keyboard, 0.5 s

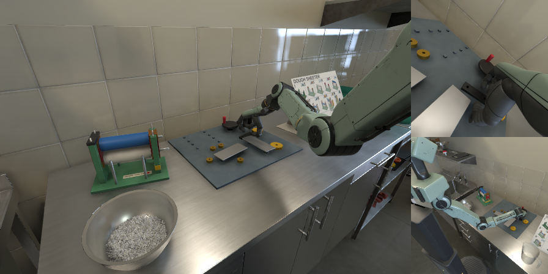R 205 427 880, -3 100 3, -66 -4 75, 24, tips 22 26 128, 22 86 130, 8 52 90, -13 48 80. Base. Camera 448, -1 45 89, 100 2 0

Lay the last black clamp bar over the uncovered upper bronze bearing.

> f11 x1 thumb 0 2 0 index 0 -2 0
